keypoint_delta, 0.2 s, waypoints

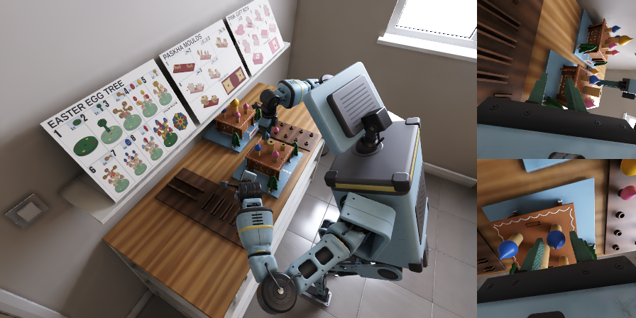R 131 849 947, 0 100 -1, 51 0 86, 48. L 1 836 644, -14 66 74, 37 -66 65, 33. Base. Camera 1858, -1 74 68, 100 1 0

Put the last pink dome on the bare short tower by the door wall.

R506462511499500501499500502 L500500499500498501500499502 B500500500
